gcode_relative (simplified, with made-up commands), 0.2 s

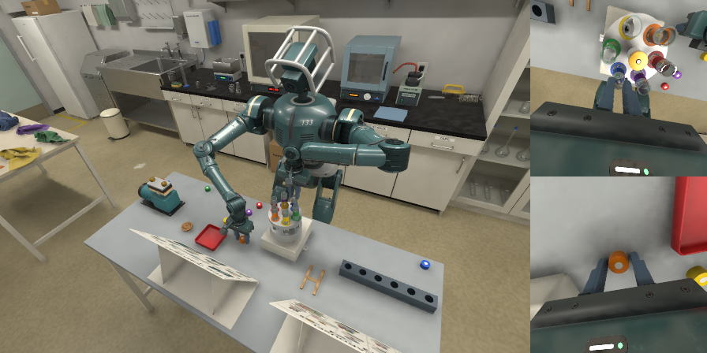R 468 -93 15, 1 -1 -100, 2 -100 1, 41. L 343 103 254, 0 0 -100, 0 -100 0, 15. Base. Camera 1011 416 943, -65 -43 -63, -49 87 -8

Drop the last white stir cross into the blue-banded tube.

T1 G91 G1 X-0.1 Y0.0 Z0.6 A0.0 B0.0 C0.0 S0.5
T2 G91 G1 X0.0 Y0.0 Z0.0 A0.0 B0.0 C0.0 S27.6
